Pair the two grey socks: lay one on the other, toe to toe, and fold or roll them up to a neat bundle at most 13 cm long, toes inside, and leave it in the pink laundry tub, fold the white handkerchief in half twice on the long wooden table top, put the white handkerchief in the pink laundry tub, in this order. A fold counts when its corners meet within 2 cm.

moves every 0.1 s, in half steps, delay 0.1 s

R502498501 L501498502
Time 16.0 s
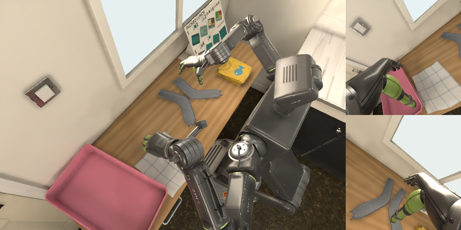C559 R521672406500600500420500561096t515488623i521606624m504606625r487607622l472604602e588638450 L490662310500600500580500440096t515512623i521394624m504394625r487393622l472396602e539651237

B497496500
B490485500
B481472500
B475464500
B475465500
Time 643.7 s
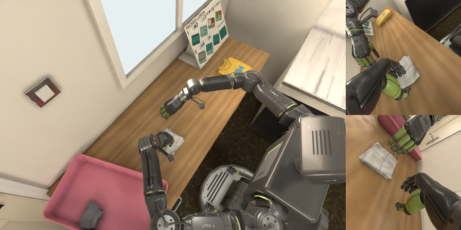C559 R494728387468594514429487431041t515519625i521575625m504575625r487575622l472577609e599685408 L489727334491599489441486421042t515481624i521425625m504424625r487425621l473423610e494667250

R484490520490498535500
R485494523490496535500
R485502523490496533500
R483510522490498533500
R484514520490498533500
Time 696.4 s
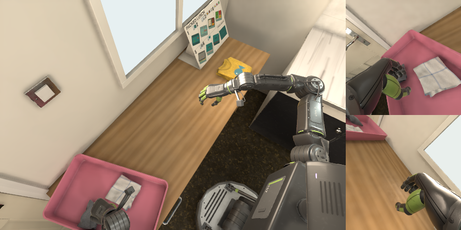C559 R545702387483599502402483512041t515519625i521575625m504575625r487575622l472577609e652667383 L434714266500600500592500460037t515479624i521427625m504428625r488427622l472425609e492681190

L502498499
L502498499500502500500t500506500i500494500m500494500r500494500l500494500
L508498502500512500500t500518500i500482500m500482500r500485501l501485500
L513500506500522500500t500524500i500477500m500480501r500478500l501480497
L516500509502534501500t500518500i500483500m500482500r500483500
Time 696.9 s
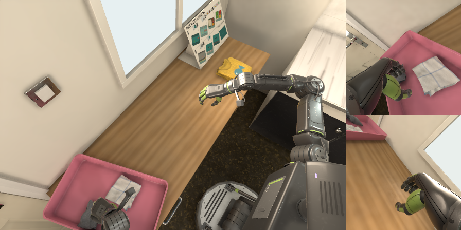C559 R545702387483599502402483512041t515519625i521575625m504575625r487575622l472577609e652667383 L435715266500600500589500454060t515490625i521415625m504416625r487416622l472413610e492681189

L521500513502542501500i500492500r500490499l500492497
L523500513502546501500
L523500513502548501500e501498496
L521500513502548501500e500500500
L523500513502548501500e499502502
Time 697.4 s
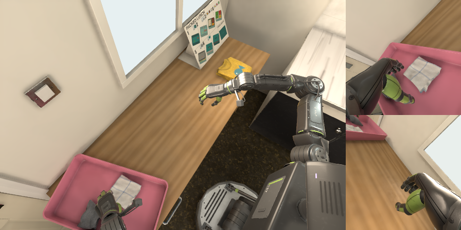C559 R545702387483599502402483512041t515519625i521575625m504575625r487575622l472577609e652667383 L440715270500600500563500422086t515504625i521403625m504403625r487402622l473403606e493682187

L523502513502548501500
L523500513502548501500
L523500513502548501500
L523500513502548501500
L523502513502548501500
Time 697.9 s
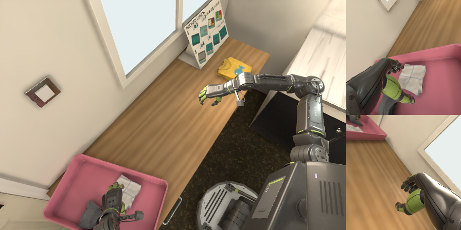C559 R545702387483599502402483512041t515519625i521575625m504575625r487575622l472577609e652667383 L446716274500600502522502403086t515504625i521403625m504403625r487402622l473403606e492683189

L523510513502548501500
L523528513502546501500
L521548513501542502500
L517556511499536502500
L514550508500530500500
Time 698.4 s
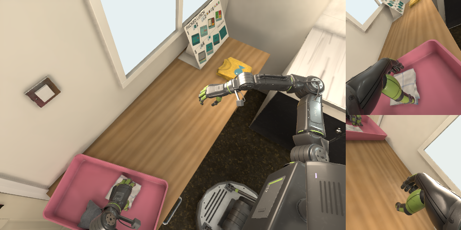C559 R545702387483599502402483512041t515519625i521575625m504575625r487575622l472577609e652667383 L451725278500600502480502402086t515504625i521403625m504403625r487402622l473403606e490687196

L511540505502522501500e497512516
L510530503502516501500
L506514502500508500500
hold
hold
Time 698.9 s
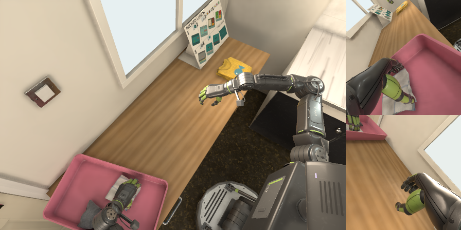C559 R545702387483599502402483512041t515519625i521575625m504575625r487575622l472577609e652667383 L454733280501600502465502406086t515504625i521403625m504403625r487402622l473403606e489691200

hold
hold
L500496500
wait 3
L502504499
L502512499
L502514499
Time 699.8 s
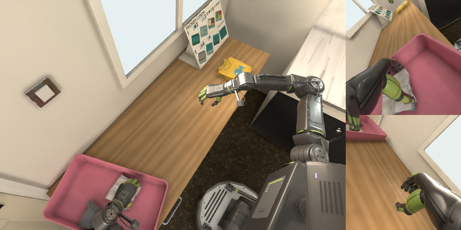C559 R545702387483599502402483512041t515519625i521575625m504575625r487575622l472577609e652667383 L454734280501600502465502406086t515504625i521403625m504403625r487402622l473403606e489691201

L504514499
L504514499
L502514499
L502512499
L502510501
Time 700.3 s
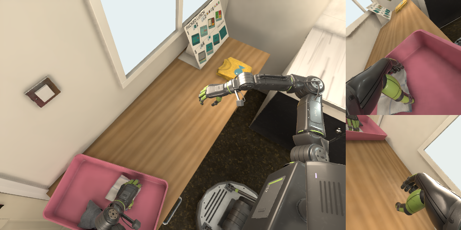C559 R545702387483599502402483512041t515519625i521575625m504575625r487575622l472577609e652667383 L454738280501600502465502406086t515504625i521403625m504403625r487402622l473403606e490693200

hold
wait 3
L501504498500500500500t501498500
hold
hold
L502504499500500500500
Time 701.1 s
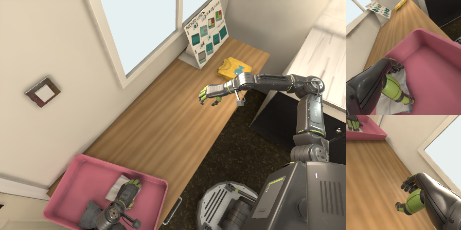C559 R545702387483599502402483512041t515519625i521575625m504575625r487575622l472577609e652667383 L454739280500600501465501406087t515505624i521403625m504403625r487402622l473403606e490693201

hold
L501502496500504500500t500505500i500494500m500493500r500493500l499494497
L497502495501506498500m500492500
L495504494501508498500t500506499m500492500r500495500
L495502494500510500500
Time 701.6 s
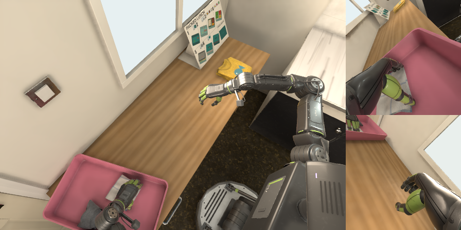C559 R545702387483599502402483512041t515519625i521575625m504575625r487575622l472577609e652667383 L454739279501600501462501407096t515509624i521397625m504396625r487396622l472398603e490693202

L495502494500508500500m501497500
Lt500502499m500501500
Li500498499m500503500
Lt499501499
Li500497499
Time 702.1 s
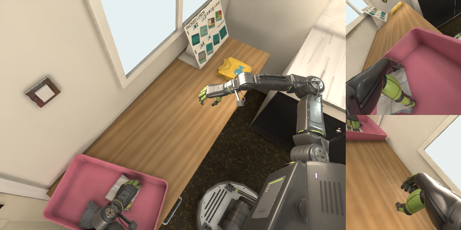C559 R545702387483599502402483512041t515519625i521575625m504575625r487575622l472577609e652667383 L453739279501600501458501409096t516511623i521399626m504395625r487396622l472397603e489693203

hold
Lt499499500i500495498
Lt499498500
Lt500496501
Lt500495501
Lt500495501m500501500
L502492499i500495498
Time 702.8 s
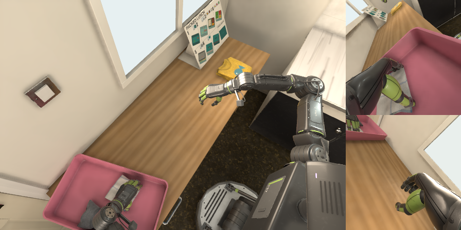C559 R545702387483599502402483512041t515519625i521575625m504575625r487575622l472577609e652667383 L453739279501600501458501409096t515510623i521398625m504396625r487396622l472397603e489694203

L502478499
L499460502502496501500t500499501i500497499
L494448507500486500500t500502501i500499500
L493458508500484500500t500503500
L496478505t500503500
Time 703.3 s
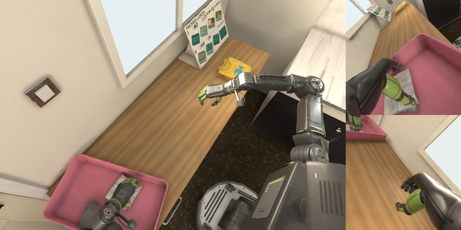C559 R545702387483599502402483512041t515519625i521575625m504575625r487575622l472577609e652667383 L452731280501600501464501407096t515508624i521397625m504396625r487396622l472397603e489691203

hold
hold
hold
L496482507498486499500t500485501i500512500m500512500r500512500l501509504
L490468514498474501500e496480501
L488468513498474501500t500488500i500510500m500512500r500511500l500508504
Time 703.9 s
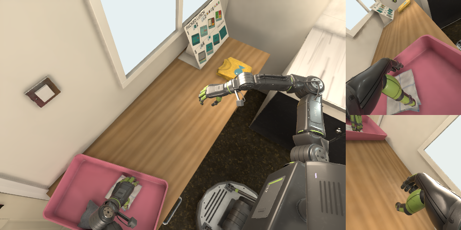C559 R545702387483599502402483512041t515519625i521575625m504575625r487575622l472577609e652667383 L451729281501600501470501405092t515507624i521400626m504399625r487399622l472399604e488690203

L491476510500480500500t500491500i500511500m500512500r500511500l500509503
L496486507500490500500t500488500i500512500m500512500r500512500l500517502
Lt500488500i500510500m500512500r500512500
Lt500499500i500500499m500501500r500506500l500505500
Lt501491498i500505499m500503499r500505500l500501500
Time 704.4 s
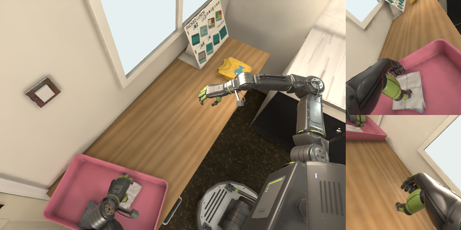C559 R545702387483599502402483512041t515519625i521575625m504575625r487575622l472577609e652667383 L448723284500600500484500401050t515485625i521420626m504420625r487419622l473421609e488687203

Lt500498500i500505500m500503500
Lt500497500
L501494496500498500500t500492499i500504500m500503500
L500480492502494501500t500496500i500502500m500501500
L498462485504488501500t500502500i500499500
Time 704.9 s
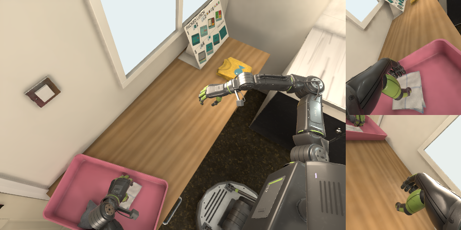C559 R545702387483599502402483512041t515519625i521575625m504575625r487575622l472577609e652667383 L448723283500600500485500401040t515480624i521426625m504424625r487424622l472422609e488686203

L495442474506480500500
L491428466508474500500
L489420459508468500500
L484422454508464500500
L477436443510462501500
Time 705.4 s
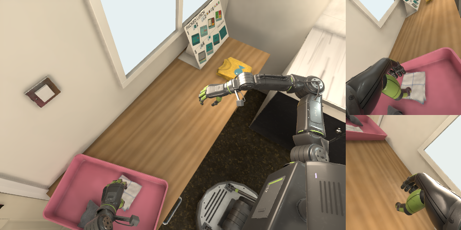C559 R545702387483599502402483512041t515519625i521575625m504575625r487575622l472577609e652667383 L446708276499600506506506400041t515481624i521425625m504425625r487424622l472422609e490682194

L469452435508460502500e523480444
L465464429508460502500
L463472429508460502500
L464476431507462504500
L469478437505464504500
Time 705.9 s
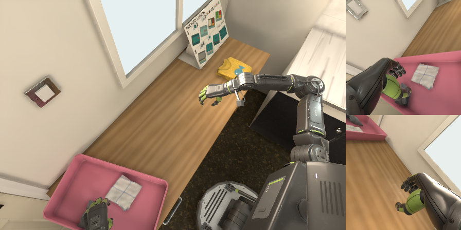C559 R545702387483599502402483512041t515519625i521575625m504575625r487575622l472577609e652667383 L437695259493599513542514410042t515481624i521425625m504425625r487424622l472422609e497677179

L472480446505468504500
L476482453505474504500
L482486463504480501500
L487490473502484501500
L494494486
